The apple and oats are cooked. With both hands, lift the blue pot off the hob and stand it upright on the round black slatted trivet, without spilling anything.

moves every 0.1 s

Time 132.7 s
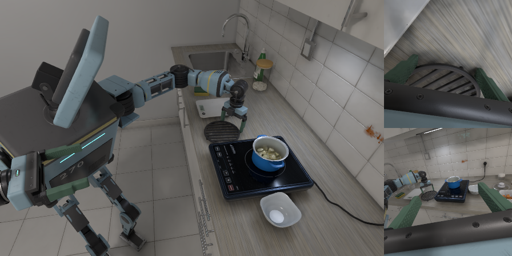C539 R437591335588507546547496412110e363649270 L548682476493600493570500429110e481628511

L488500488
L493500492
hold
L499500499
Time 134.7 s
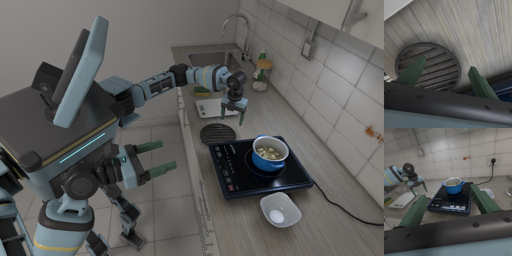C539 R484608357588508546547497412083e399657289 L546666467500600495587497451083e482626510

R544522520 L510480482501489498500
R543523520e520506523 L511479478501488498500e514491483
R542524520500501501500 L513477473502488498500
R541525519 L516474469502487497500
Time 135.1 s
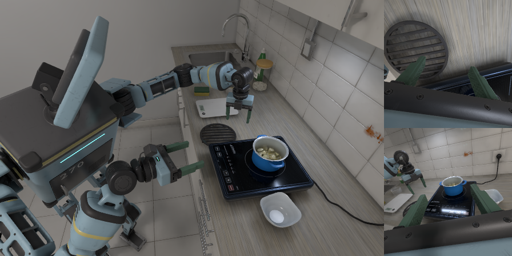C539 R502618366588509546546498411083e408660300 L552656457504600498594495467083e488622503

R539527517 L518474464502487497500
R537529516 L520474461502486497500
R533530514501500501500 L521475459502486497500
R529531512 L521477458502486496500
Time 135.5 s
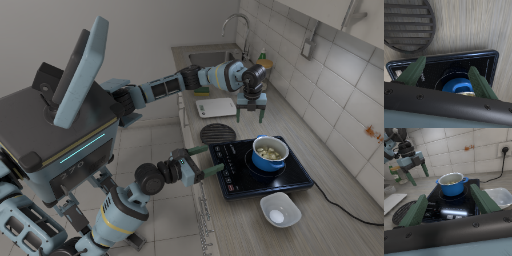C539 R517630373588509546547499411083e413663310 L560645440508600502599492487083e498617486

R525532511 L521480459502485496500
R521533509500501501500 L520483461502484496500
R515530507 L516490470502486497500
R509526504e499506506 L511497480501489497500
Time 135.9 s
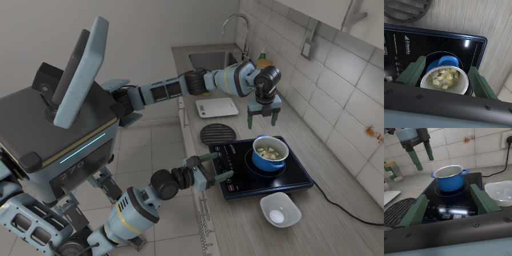C539 R525643377588510546546500411083e415666317 L568639426512599507599488509083e503611466

R505521502 L507502490500494498500
R503516501 L504504496500498499500
R501509501 L502504499
hold
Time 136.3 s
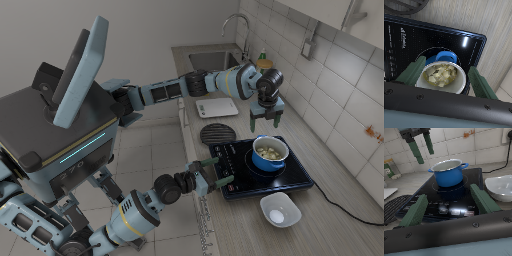C539 R527649377588510546546499411083e414668318 L570640424513599508598486513083e503611462

R500500500
hold
L500501500
L501509500
L502518501500499500500
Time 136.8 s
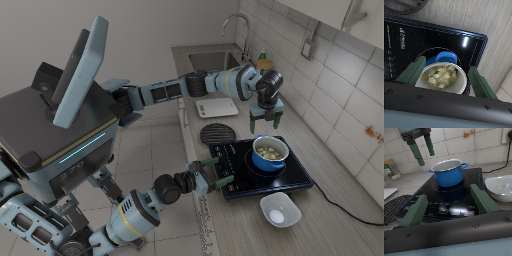C539 R527649377588510546546499411083e414668318 L570643424513599508598486512083e504612462

L503525501
L503528501
L503527501
L502523501
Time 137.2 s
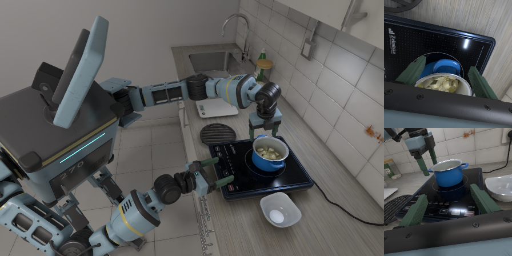C539 R527649377588510546546499411083e414668318 L571654424513599508598486513083e504617465

L502517501
L502511501
L501505501
hold
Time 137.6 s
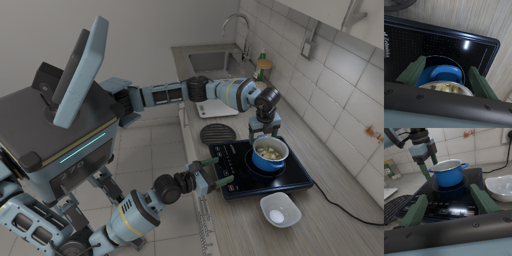C539 R527649377588510546546499411083e414668318 L572658425513599508598486513083e504619465

hold
L500500500500500500460
L500500500500500500460
L500500500500500500460
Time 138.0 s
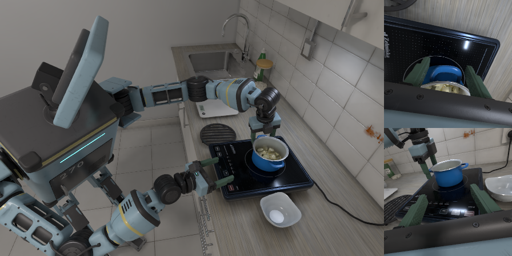C539 R527649377588510546546499411083e414668318 L572658425513599508598486513060e504619465

L500500500500500500460
L500500500500500500460
L500500500500500500490
L500500500500500500490
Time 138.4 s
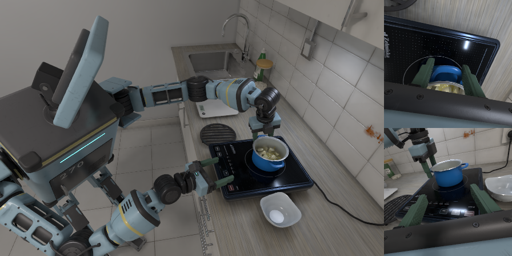C539 R527649377588510546546499411083e414668318 L572658425513599508598486513052e504619465

L500500500500500500490
hold
hold
hold
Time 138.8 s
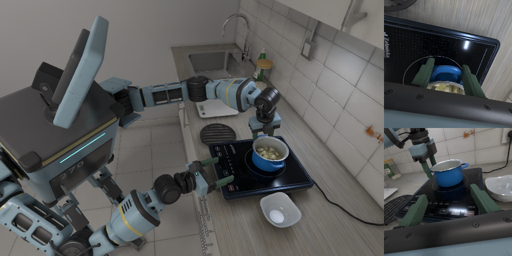C539 R527649377588510546546499411083e414668318 L572658425513599508598486513052e504619465

hold
hold
hold
hold
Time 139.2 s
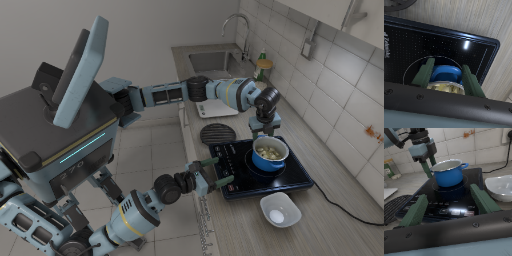C539 R527649377588510546546499411083e414668318 L572658425513599508598486513052e504619465

hold
hold
hold
hold
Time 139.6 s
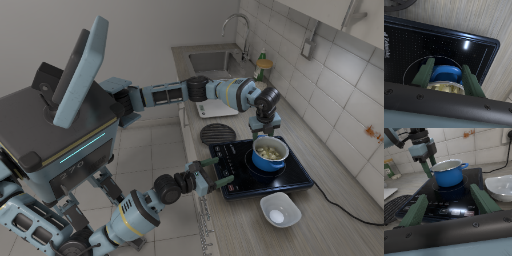C539 R527649377588510546546499411083e414668318 L572658425513599508598486513052e504619465

hold
hold
hold
hold
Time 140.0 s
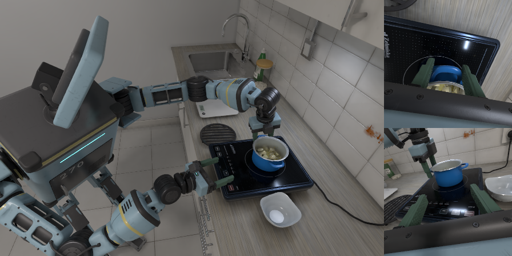C539 R527649377588510546546499411083e414668318 L572658425513599508598486513052e504619465

hold
hold
hold
hold
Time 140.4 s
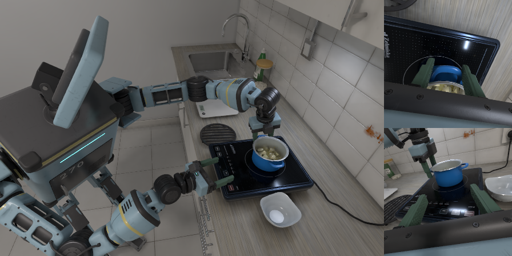C539 R527649377588510546546499411083e414668318 L572658425513599508598486513052e504619465

hold
hold
hold
hold
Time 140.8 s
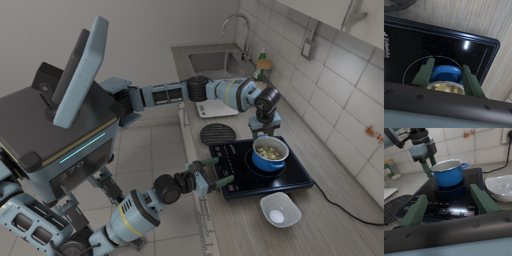C539 R527649377588510546546499411083e414668318 L572658425513599508598486513052e504619465

hold
hold
hold
hold
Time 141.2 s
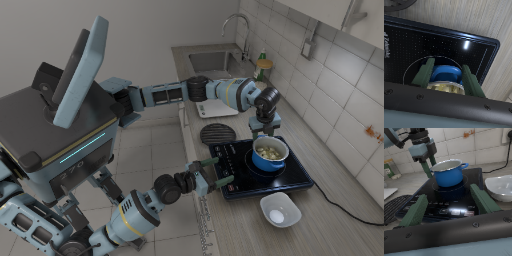C539 R527649377588510546546499411083e414668318 L572658425513599508598486513052e504619465

hold
hold
hold
hold
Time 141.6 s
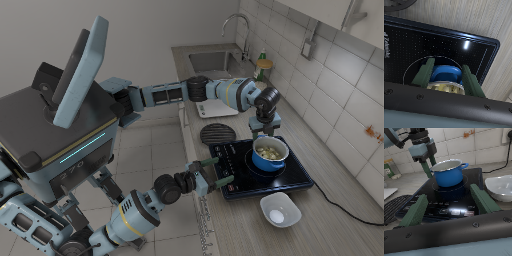C539 R527649377588510546546499411083e414668318 L572658425513599508598486513052e504619465

hold
hold
hold
hold
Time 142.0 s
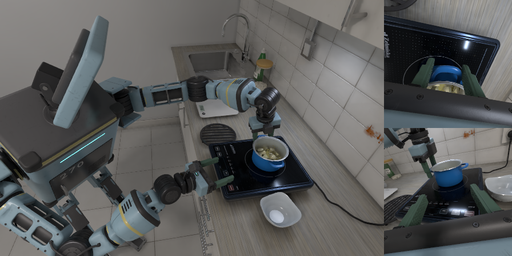C539 R527649377588510546546499411083e414668318 L572658425513599508598486513052e504619465

hold
hold
hold
hold
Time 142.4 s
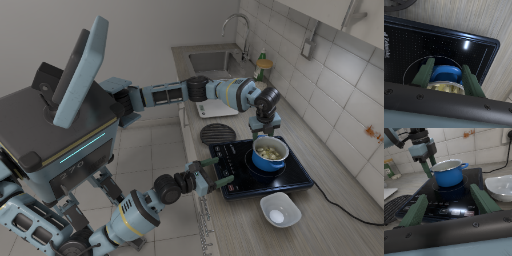C539 R527649377588510546546499411083e414668318 L572658425513599508598486513052e504619465

L500500498500503500500
R501500500 L500500497500507500500
R502501500501499500500 L501500495500511500500
R503501500 L501500494500513500500
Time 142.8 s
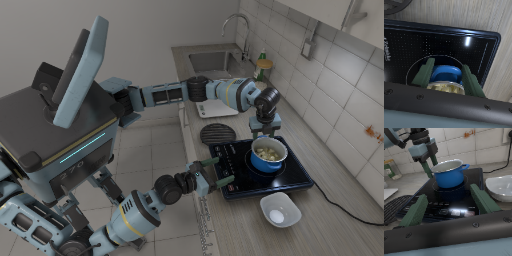C539 R527649377588510546547500411083e415668318 L572658423514599506599486502052e504619465

R503501500500499500500 L502500492500516500500
R503500501 L502500491500518500500
R503501500500499500500 L502500490500518500500
R503501500 L501500489500518500500
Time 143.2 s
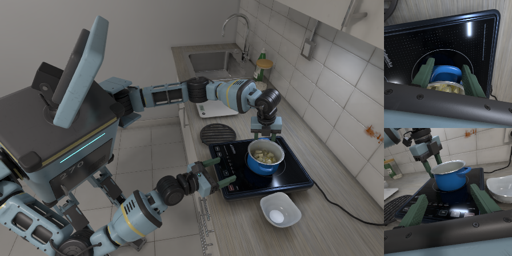C539 R529650377587510547548500412083e415666318 L573658419515599502596486476052e504619464

R503501500500499500500 L501500488500518500500
R503501501500498500500 L501500487500518500500
R504501500 L501500486500518500500
R504501499 L500500486500518500500
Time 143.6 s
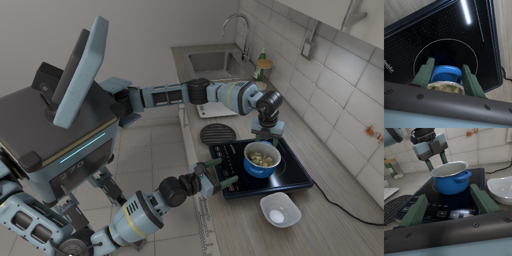C539 R530650377587510549549500413083e416664317 L573658414515599498586486451052e505620461

R503501500499499500500 L499500485500518500500
R503501501 L499500485500518500500
R503501500500499500500 L499500485500518500500
R503501500 L498500484500517500500
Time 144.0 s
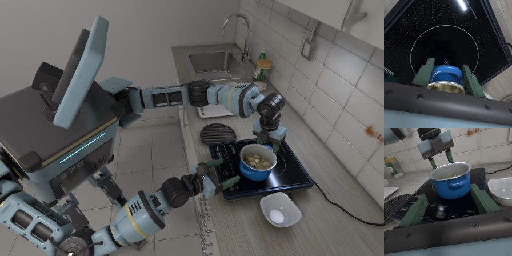C539 R531650378586510550550500414083e417662317 L573658407514599494569486429052e505620457

R503500500500499500500 L498500485500516500500
R502501501500498501500 L498500486500514500500
R502501500 L498500489500511500500
R502500500 L498500491500509500500
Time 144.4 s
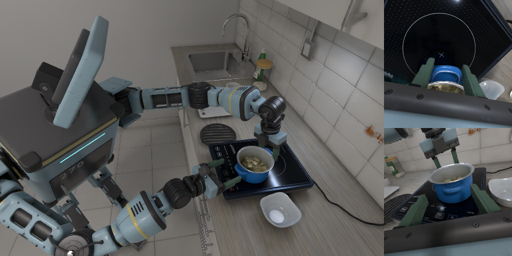C539 R533651378585511552552500414083e418659316 L572658402513599492554486417052e505619452

hold
hold
L500500500
hold
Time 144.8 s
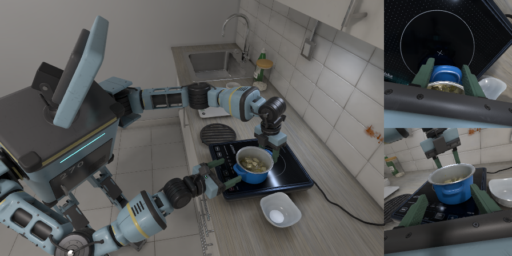C539 R533651378585511552552500415083e419659316 L572658401512599491552486416052e505619452

hold
hold
hold
hold
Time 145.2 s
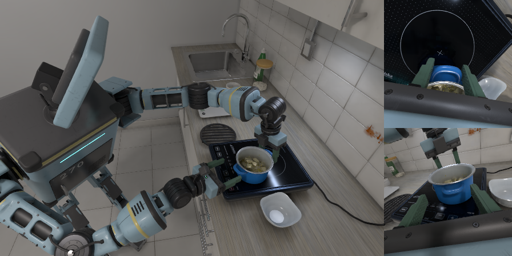C539 R533651378585511552552500415083e419659316 L572658401512599491552486416052e505619452

hold
hold
hold
hold
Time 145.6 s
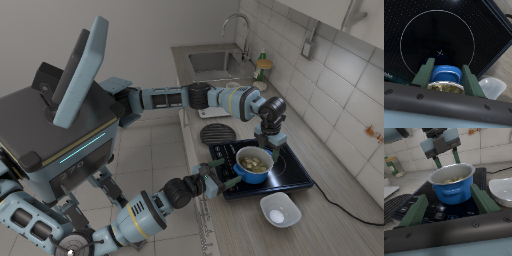C539 R533651378585511552552500415083e419659316 L572658401512599491552486416052e505619452

hold
hold
hold
hold
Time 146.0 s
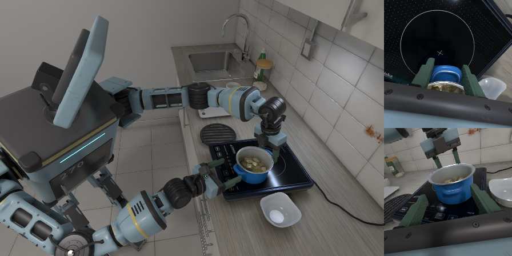C539 R533651378585511552552500415083e419659316 L572658401512599491552486416052e505619452

hold
hold
hold
hold
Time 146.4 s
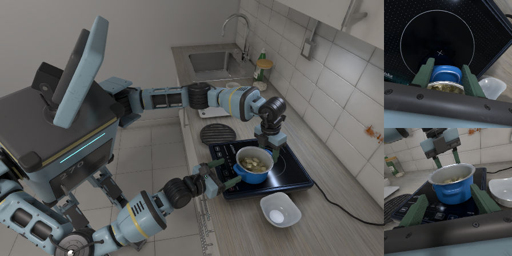C539 R533651378585511552552500415083e419659316 L572658401512599491552486416052e505619452

hold
hold
hold
hold
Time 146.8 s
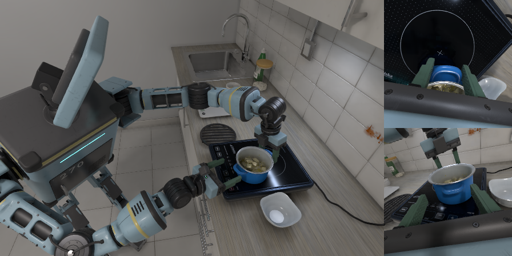C539 R533651378585511552552500415083e419659316 L572658401512599491552486416052e505619452

hold
hold
hold
hold
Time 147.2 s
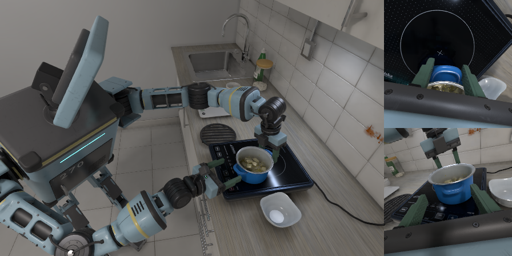C539 R533651378585511552552500415083e419659316 L572658401512599491552486416052e505619452

hold
hold
hold
hold
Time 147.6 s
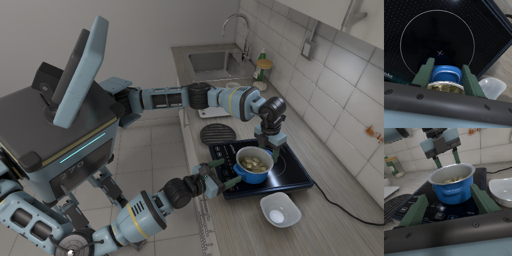C539 R533651378585511552552500415083e419659316 L572658401512599491552486416052e505619452

hold
hold
hold
hold
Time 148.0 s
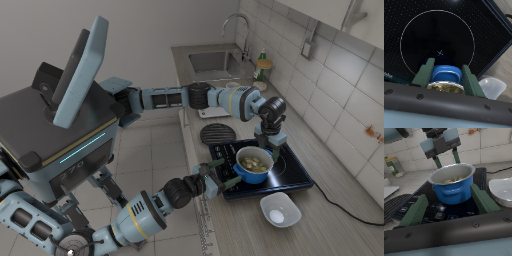C539 R533651378585511552552500415083e419659316 L572658401512599491552486416052e505619452

hold
hold
hold
hold
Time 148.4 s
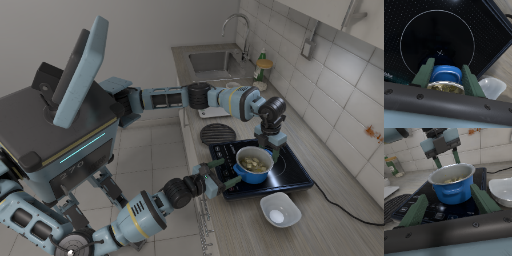C539 R533651378585511552552500415083e419659316 L572658401512599491552486416052e505619452

hold
hold
hold
hold
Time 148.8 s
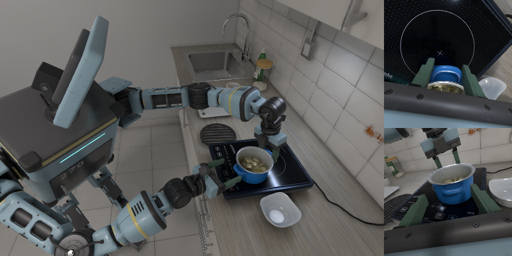C539 R533651378585511552552500415083e419659316 L572658401512599491552486416052e505619452

hold
hold
R508502501
R516504503500499500500
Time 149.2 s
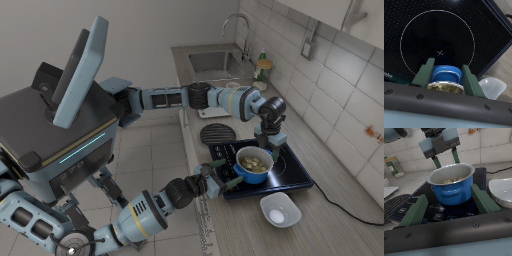C539 R535651378585511552552500415083e419658317 L572658401512599491552486416052e505619452

R519503506e513477510
R519503506e512480514
R514501506e509488515
R509501504e506495511
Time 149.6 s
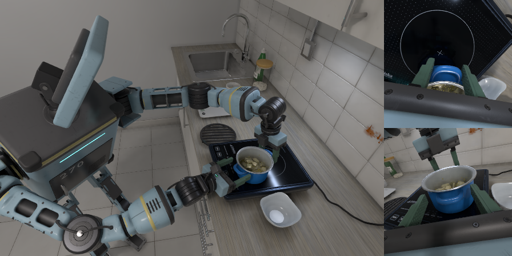C539 R542652381585511552553500415083e424650322 L572658401512599491552486416052e505619452

R505501502
hold
hold
R500500499500500500460
